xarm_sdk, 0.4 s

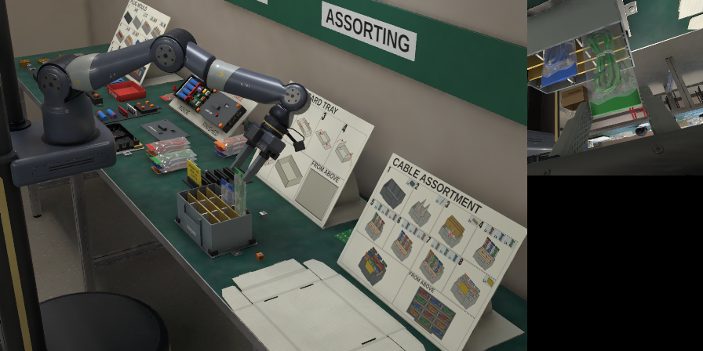R 339 -512 194, -67 4 -74, -4 -100 -1, 55. Base. Camera -443 -1992 1000, 45 78 -44, 87 -50 0
arm.set_servo_cartesian([338.6, -512.1, 194.4, -179.1, 42.0, -1.8])
arm.set_gripper_position(428)
base.move(0.0, 0.0, 0.0)

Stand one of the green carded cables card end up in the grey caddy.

arm.set_servo_cartesian([338.5, -513.3, 148.4, -178.4, 41.8, -1.4])
arm.set_gripper_position(407)
